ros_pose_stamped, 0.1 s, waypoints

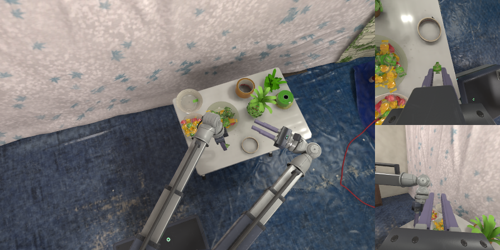R 508 -552 302, 73 69 1, 69 -73 0, 18. L 519 -445 80, -28 -24 -93, -96 15 25, 20. Camera 209 -150 1457, 32 -11 -94, -32 -95 0
right_pose: {position: {x: 0.5082, y: -0.5519, z: 0.3023}, orientation: {x: -0.655, y: -0.260, z: -0.659, w: 0.264}}
right_gripper: {position: 0.0180}
left_pose: {position: {x: 0.5190, y: -0.4446, z: 0.0800}, orientation: {x: 0.650, y: -0.736, z: -0.001, w: 0.189}}
left_gripper: {position: 0.0204}

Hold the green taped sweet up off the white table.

right_pose: {position: {x: 0.5062, y: -0.5175, z: 0.3042}, orientation: {x: -0.652, y: -0.268, z: -0.655, w: 0.272}}
left_pose: {position: {x: 0.5161, y: -0.4423, z: 0.1332}, orientation: {x: 0.563, y: -0.733, z: 0.062, w: 0.378}}
left_gripper: {position: 0.0145}
